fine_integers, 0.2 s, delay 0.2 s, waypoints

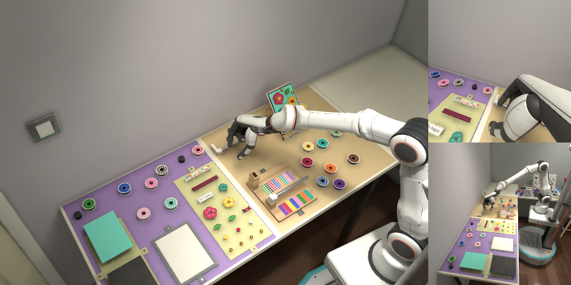R 647 293 909, -3 41 -91, 99 10 1, 27, tips 21 33 177, 21 100 178, 9 61 105, -14 57 94, -30 56 85. Base. Camera -227 791 2147, 58 -27 -77, -43 -90 0
64737,29344,90855,-18794,-20815,-4154,2661,2149,3284,17671,2128,10005,17789,917,6145,10538,-1398,5730,9374,-2994,5553,8479,0,0,0

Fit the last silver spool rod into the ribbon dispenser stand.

68979,30118,88517,-18462,-20140,-5119,2578,2155,3313,17681,2147,9936,17790,909,6151,10556,-1404,5736,9397,-2946,5557,8476,-1,-32,0
